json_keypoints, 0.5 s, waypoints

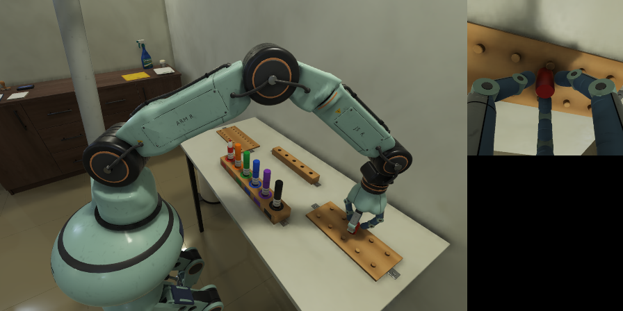R 512 -306 46, 0 0 -100, -26 -96 0, 29, tips 0 -22 147, 19 11 146, -19 11 146. Base. Camera -7 -508 609, 39 72 -58, 87 -49 -2
{"arm": {"points": [512.8, -306.3, 165.7, 518.9, -282.5, 45.7, 506.1, -329.4, 45.6], "thumb": [0.0, -22.4, 146.6], "index": [19.0, 10.9, 146.1], "middle": [-19.5, 11.2, 146.4]}, "base": [0.0, 0.0, 0.000]}

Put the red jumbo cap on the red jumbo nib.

{"arm": {"points": [512.6, -305.9, 165.4, 517.6, -286.8, 45.4, 507.3, -324.5, 45.4], "thumb": [0.0, -16.5, 146.7], "index": [16.0, 8.9, 146.1], "middle": [-15.5, 9.2, 146.4]}, "base": [0.0, 0.1, 0.000]}
